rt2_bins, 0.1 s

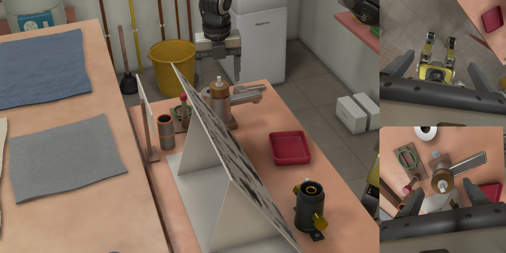R 411 -444 148, 0 0 -100, -73 68 0, 80. L 279 17 364, 0 0 -100, 0 -100 0, 110. Base. Camera 1273 350 855, -55 -59 -59, -69 72 -8

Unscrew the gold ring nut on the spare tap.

0 128 128 121 128 128 128 70 128 128 128 128 128 128 0 128 128 128
